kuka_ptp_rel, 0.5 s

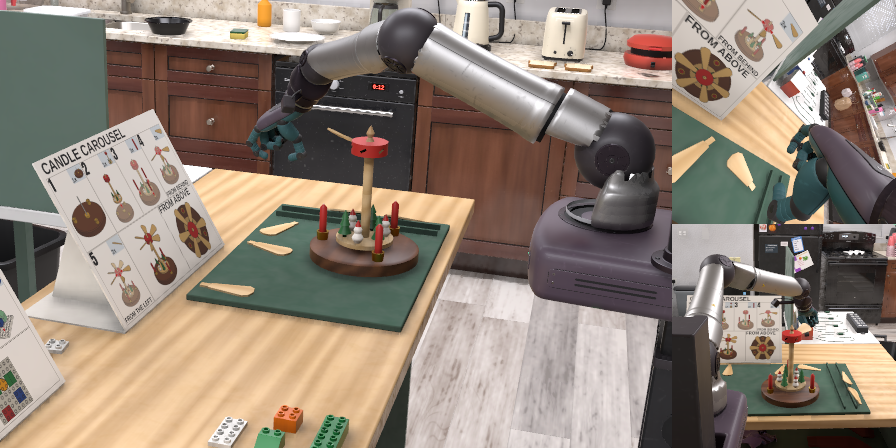R joints -2 67 -54 60 71 43 -58, 718 -271 160, -8 -24 -97, 100 -5 -7, 29, tips 16 17 107, 16 77 107, 7 44 74, -10 40 66, -22 39 59. Torso joints 779. Base. Camera -16 1450 689, 31 -89 -33, -94 -35 4

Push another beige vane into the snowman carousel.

PTP_REL {A1 -4.02, A2 11.41, A3 -2.45, A4 0.34, A5 0.35, A6 -11.94, A7 17.96}
GRIP(28.8)
SET_torso({t1 -0.8})
